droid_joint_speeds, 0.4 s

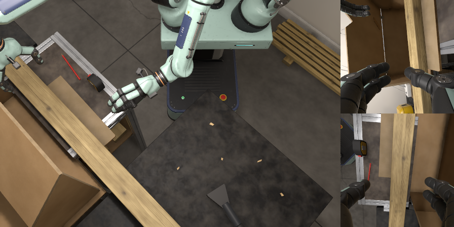R joints 33 27 -19 46 -41 113 -42, 458 -735 1192, 0 0 -100, 71 -71 0, 116, tips 0 -70 177, 15 68 178, -15 68 178. L joints -72 63 -34 102 -5 -55 45, 555 -409 1098, 51 -84 -21, -12 17 -98, 30, tips 0 27 177, 15 -25 178, -15 -25 178. Torso joints 536. Camera 961 -200 2164, -34 -1 -94, 0 100 -1

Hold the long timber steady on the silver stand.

[0.01, -0.01, 0.02, 0.03, 0.00, -0.03, 0.02, 0.24, 0.000, 0.000, 0.000, 0.000, 0.000, 0.000, 0.000, 0.000, 0.000, -0.01, 0.01, -0.01, 0.00, 0.01, -0.01, 0.01, 0.80, 0.000, 0.000, 0.000, 0.000, 0.000, 0.000, 0.000, 0.000, 0.000, -0.088]
